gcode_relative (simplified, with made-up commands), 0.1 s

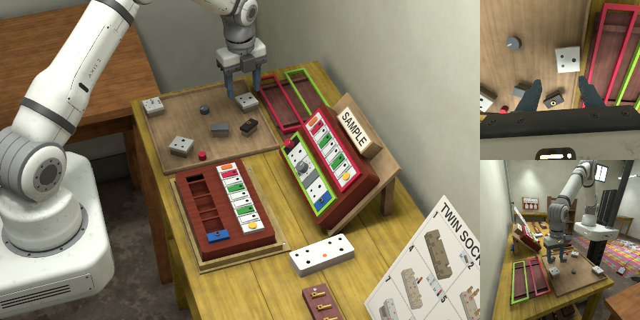R 566 379 83, -1 0 -100, 99 16 -1, 59. Base. Camera 177 -1162 1225, 18 74 -65, 96 -28 -6

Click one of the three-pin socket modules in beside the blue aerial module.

G91 G1 X1.5 Y4.2 Z-4.4
